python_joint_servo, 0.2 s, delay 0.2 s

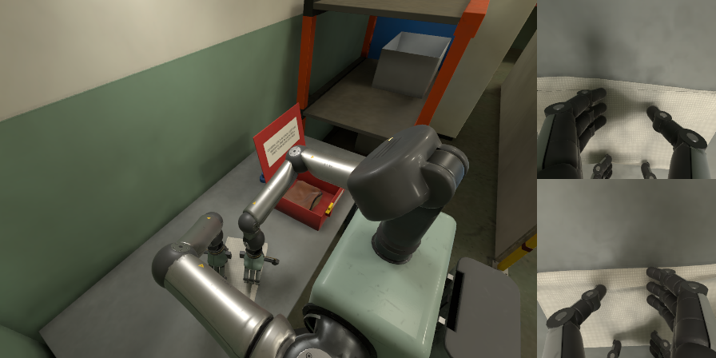R joints 80 16 -113 100 -64 -15 57, 429 -40 27, 2 3 -100, -43 90 2, 57, tips 0 -38 145, 23 36 147, 0 37 147, -23 37 146. L joints 87 2 -126 70 -55 10 -84, 549 27 26, -3 0 -100, 41 -91 -1, 57, tips 0 38 145, 23 -37 147, 0 -36 147, -23 -37 147. Torso joints 816. Base. Camera 91 324 1016, 43 -59 -69, -81 -58 -1
right.servo_j([1.392, 0.278, -1.981, 1.737, -1.113, -0.261, 0.990])
right.gripper.move(0.057)
right.move_thumb(0.000, -0.038, 0.145)
right.move_index(0.023, 0.036, 0.147)
right.move_middle(0.000, 0.037, 0.147)
right.move_ring(-0.023, 0.037, 0.146)
left.servo_j([1.521, 0.036, -2.207, 1.226, -0.953, 0.178, -1.458])
left.gripper.move(0.057)
left.move_thumb(0.000, 0.038, 0.145)
left.move_index(0.023, -0.037, 0.147)
left.move_middle(0.000, -0.036, 0.147)
left.move_ring(-0.023, -0.037, 0.147)
torso.move(0.816)
base.move(0.000, 0.000, 0.000)

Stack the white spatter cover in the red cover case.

right.servo_j([1.383, 0.275, -1.985, 1.726, -1.105, -0.266, 0.982])
right.gripper.move(0.058)
right.move_thumb(0.000, -0.039, 0.145)
right.move_index(0.023, 0.037, 0.147)
left.servo_j([1.509, 0.031, -2.212, 1.212, -0.947, 0.178, -1.464])
left.gripper.move(0.058)
left.move_thumb(0.000, 0.039, 0.145)
left.move_middle(0.000, -0.037, 0.147)
